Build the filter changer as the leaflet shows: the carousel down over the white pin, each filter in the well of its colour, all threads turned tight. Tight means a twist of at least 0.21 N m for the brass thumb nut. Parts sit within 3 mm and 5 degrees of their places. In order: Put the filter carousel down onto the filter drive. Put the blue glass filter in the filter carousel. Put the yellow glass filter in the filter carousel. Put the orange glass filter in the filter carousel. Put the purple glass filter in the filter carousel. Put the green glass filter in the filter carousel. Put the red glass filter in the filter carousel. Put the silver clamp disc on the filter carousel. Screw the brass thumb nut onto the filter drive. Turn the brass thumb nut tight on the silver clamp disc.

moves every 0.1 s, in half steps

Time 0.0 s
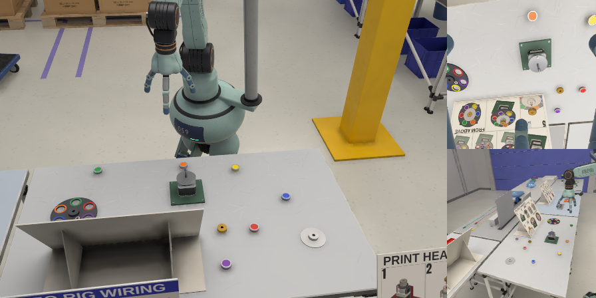C538 R465675530500600500586500450142t500418647i571541647m429541647e476601617

hold
B501501504
B504502515
B509504529
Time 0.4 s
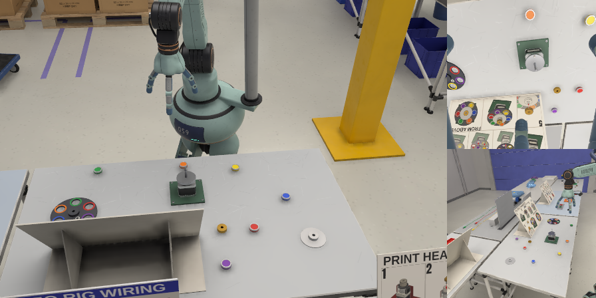C538 R468675529500600500588500452142t500418647i571541647m429541647e476601616

B513505543
B516507555
B519509564
B520510569
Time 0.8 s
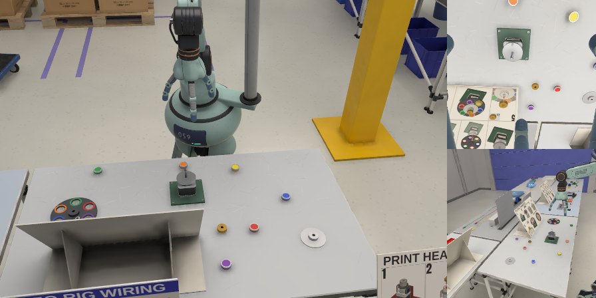C538 R485675520500600500595500468142t500418647i571541647m429541647e478601608

B521511573
B521511573
B520510569
B518508563
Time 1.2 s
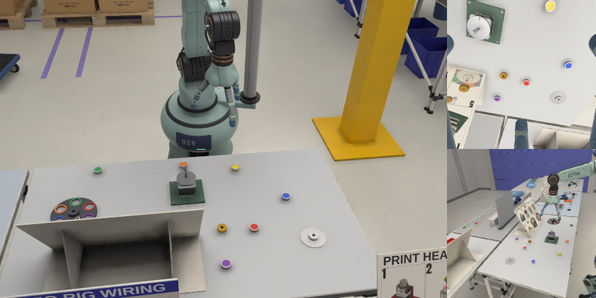C538 R508675513500600500599500489142t500418647i571541647m429541647e483601598

B515507553
B512505541
B508504527
B503502512
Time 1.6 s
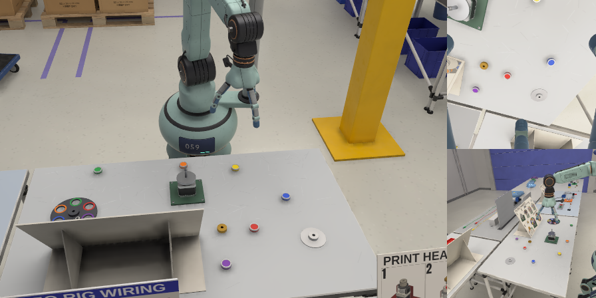C538 R521675512500600500600500500142t500418647i571541647m429541647e487601593

hold
hold
hold
hold
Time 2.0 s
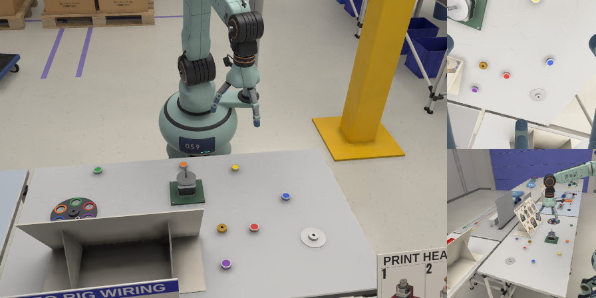C538 R520675512500600500600500500142t500418647i571541647m429541647e487601593

hold
hold
hold
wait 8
R484512497t500503500i497498500m503498500
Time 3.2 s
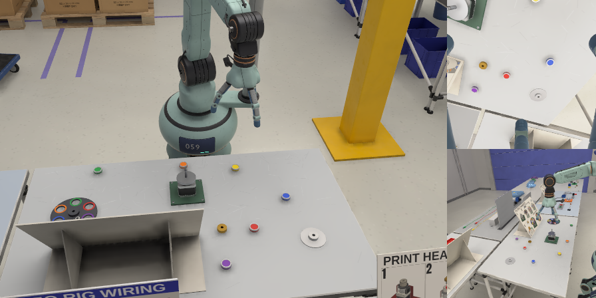C538 R521675512500600500600500500142t500418647i571541647m429541647e487601593

R468526495t500512500i490494500m510494500
R451540492i490494500m510494500
R437552489t500510499i491495499m509495499
R429560489500500502500t500506500i491495500m509495500
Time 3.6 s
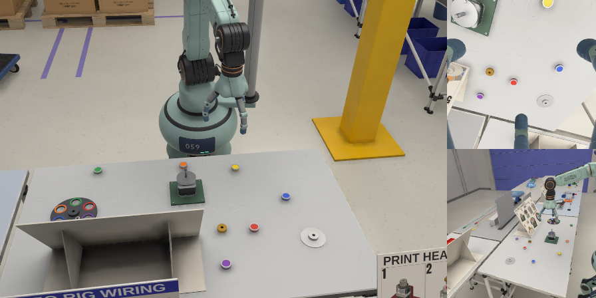C538 R510683511501600500600499500122t500431647i560534647m440534647e486601593

R429560489t500505500i490495500m510495500
R429562489t500505500i490494500m510494500
R427564487t500507500i490494500m510494500
R429564487t500508500i490494500m510494500
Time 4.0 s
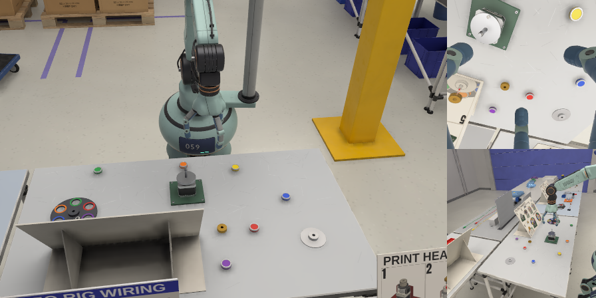C538 R495697508501600500600499500099t500438647i548528647m452528647e485602589

R431566490t500508500i490494499m510494499
R437566489t500508500i490494495m510494495
R443564490t500509500i490494491m510494491
R460552494t500509500i488493487m512493487
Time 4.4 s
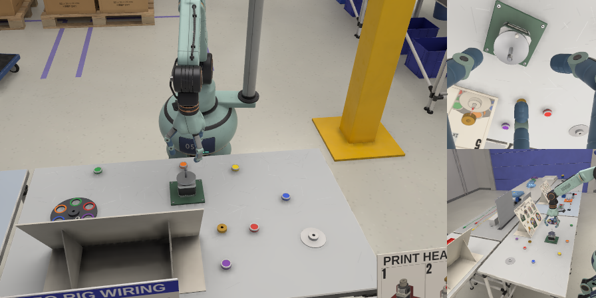C538 R480711506500600500600500500072t500449647i535520642m465520642e483604581

R476538497t500511496i491495491m510495491
R490520498t500512492i497498495m504498495
Rt500512488i498499498m502499498
Rt500511489
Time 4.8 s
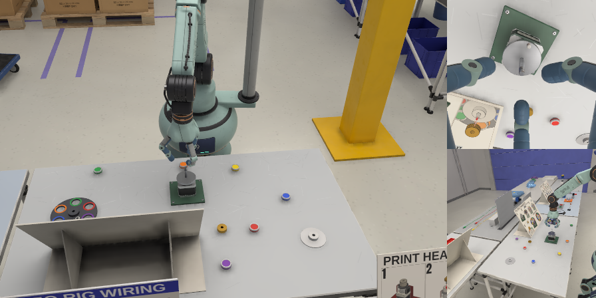C538 R477717505500600500600500500049t500464639i527515633m474515633e482605578

Rt500509497i493496497m507496497
Rt500498502i499500500m501499500
Rt500499499m499500501
Rt500500497
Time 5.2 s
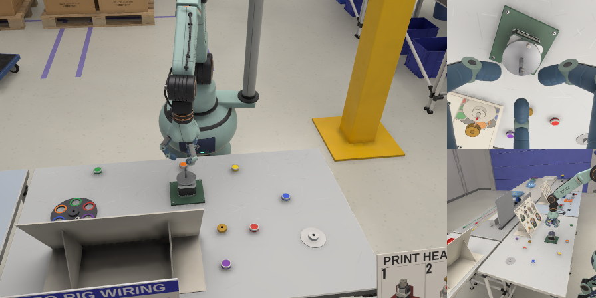C538 R477717505500600500600500500042t500468636i524514632m476514632e482605579

R492502498500502500500t500502498i498499500m501499500
R471508492500506500500t500506498i490494495m510494495
R446514483500516500500t500499500i499499500m501500500
R424518474500536500500t500500499i504502501m497502501
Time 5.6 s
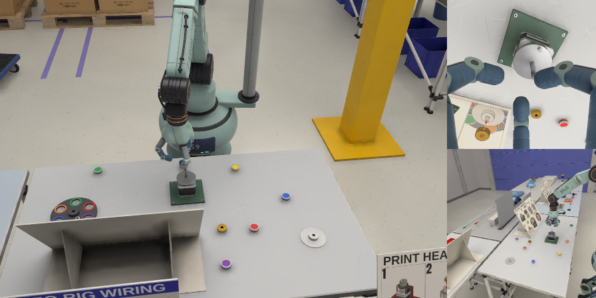C538 R471718504500600500600500494032t500472632i519511630m481511630e481607576

R408522469500554500500t500499500
R401524467500568500500
R399524467500578500500
R399524467500584502500
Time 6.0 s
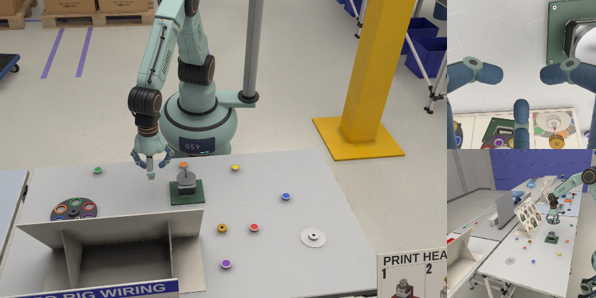C538 R450723497501600500585499448042t500471632i525515632m475514632e473612566

R399526467500586502500
R401528467500588502500
R403528468500588502500
R403528468499588504500
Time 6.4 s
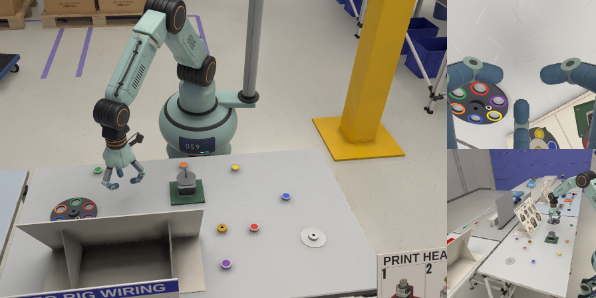C538 R428729490501600501535500406042t500471632i525515632m475514632e462621556

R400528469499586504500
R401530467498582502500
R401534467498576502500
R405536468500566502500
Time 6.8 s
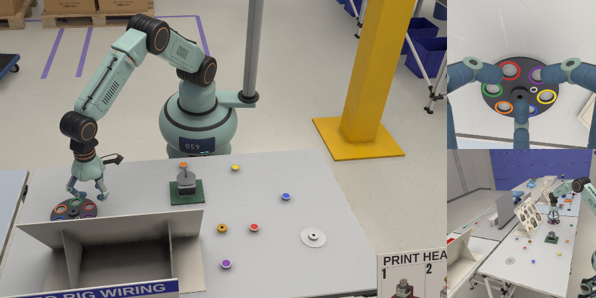C538 R406736483501600501473501404042t500471632i525515632m475514632e449634548

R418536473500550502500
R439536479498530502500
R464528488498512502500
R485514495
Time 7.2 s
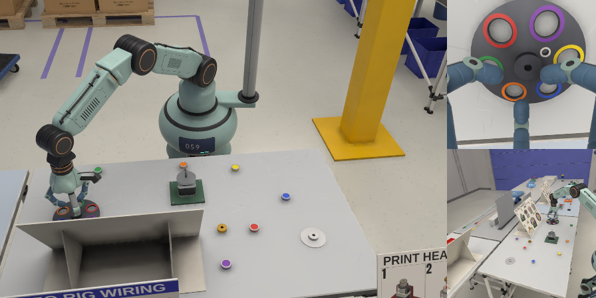C538 R392743479501600500450501414042t500471632i525515632m475514632e440647543

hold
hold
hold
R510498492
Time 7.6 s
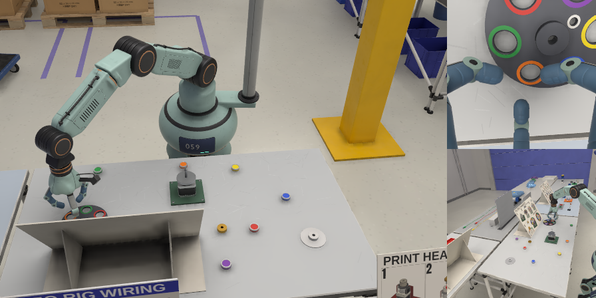C538 R392744478500600500450500414042t500471632i525515632m475514632e440648543

R522498482
R534500472
R539502469
R532508476
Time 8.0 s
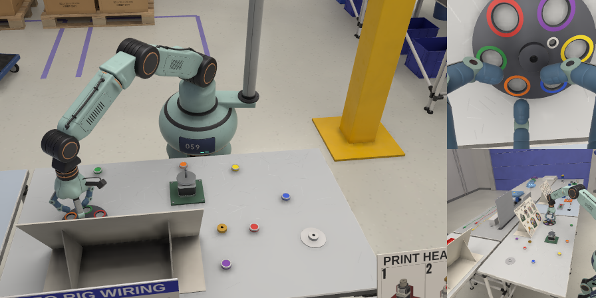C538 R398744473500600500450500414042t500471632i525515632m475514632e443648541

R520512484
R510510492
hold
hold
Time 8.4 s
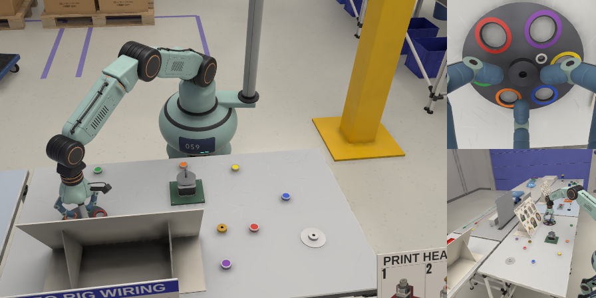C538 R401745471500600500450500414042t500471632i525515632m475514632e444650539

hold
hold
R500512498
R502524498t500506500i496498500m504498500
R502528498
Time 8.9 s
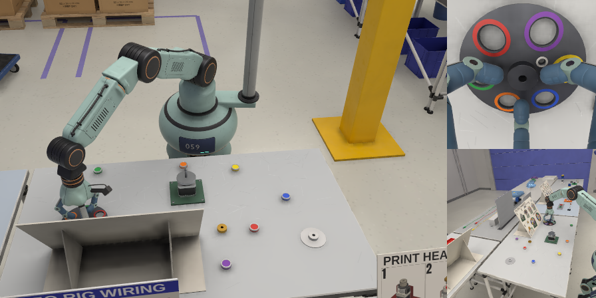C538 R401748471500600500450500414040t500472632i525514632m476514632e444651539

R500524498t500505500i496498500m504498500
R500516500t500503500i496498500m504498500
Rt500497500i496498500m504498500
Ri499499501m504498501
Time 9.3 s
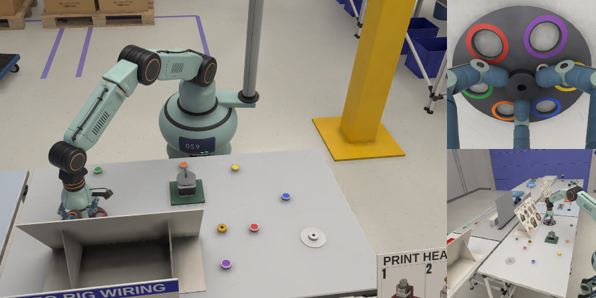C538 R402751471500600500450500414031t500476632i520512632m481511632e444652538

Rt500500499i499499499m502499499
Rt500506498i493496496m507496496
Rt500510495i487493492m512493492
R502500502t500510496i486492492m513493492
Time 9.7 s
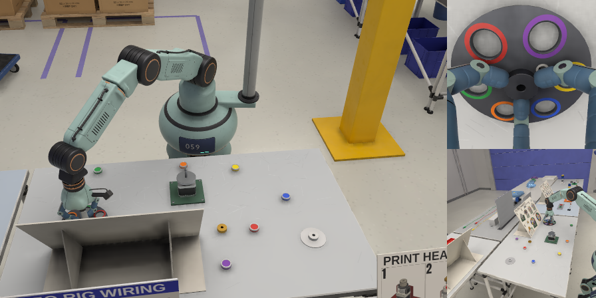C538 R401751471500600500450500414028t500478631i519511631m482510631e444653538

R505486503
R515468507500496500500
R539454516500476500500t500508495
R562446527500454500500
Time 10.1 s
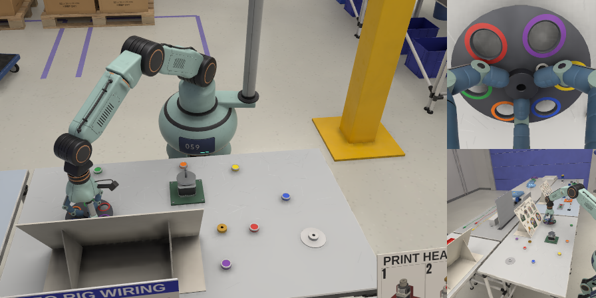C538 R407744473500600500461500408027t500478632i519511632m482510632e447646541

R571450531500440500500
R569458531500434500500
R566462528502430500500
R564466528502428498500
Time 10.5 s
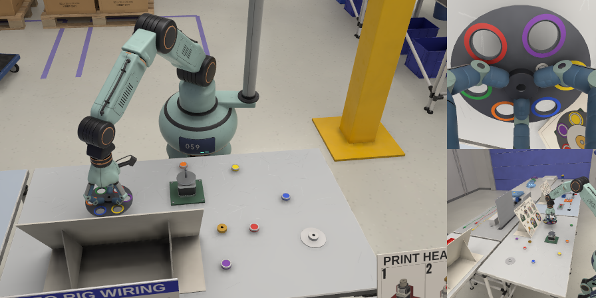C538 R422735480499600499511500401027t500478631i519511632m483510632e457631548

R560470527502430498500
R558470526500430498500
R558472524500430498500
R556474524502430500500
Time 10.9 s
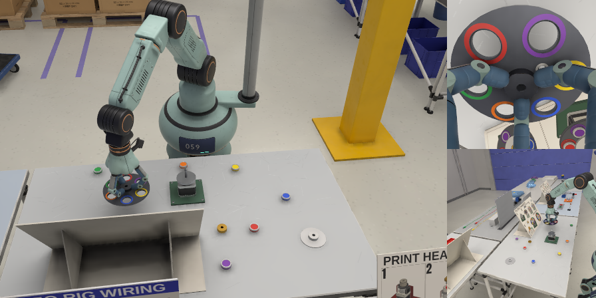C538 R435729485500600499560500420027t500478631i519511632m483510632e464622554

R558474524502430500500
R558474524502430498500
R556476524500430498500
R556478526500430500500
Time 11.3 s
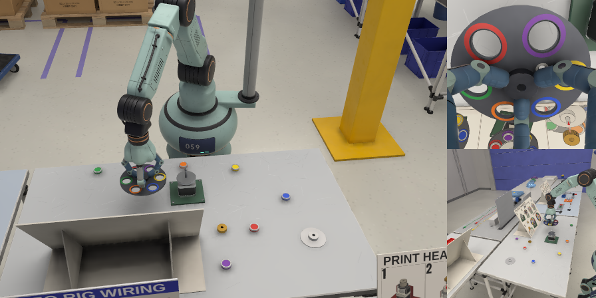C538 R448724490500600499592500462027t500478631i519511632m483510632e471616561

R560478527500430500500
R566478528502430500500
R567478530502430500500
R571480531502430498500
